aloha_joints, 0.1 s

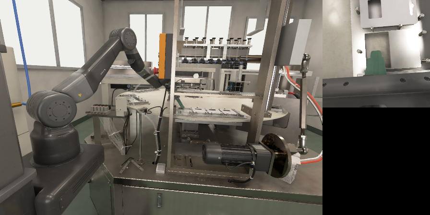R joints 29 56 63 -38 49 -98, 597 -482 350, 2 -54 -84, -100 -2 -1, 0. Torso joints 540. Camera -408 -424 574, 97 8 -23, 9 -100 3
[0.514, 0.980, 1.095, -0.661, 0.860, -1.714, 0.00, 0.540]

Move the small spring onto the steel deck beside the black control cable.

[0.521, 0.975, 1.112, -0.663, 0.850, -1.712, 0.00, 0.540]
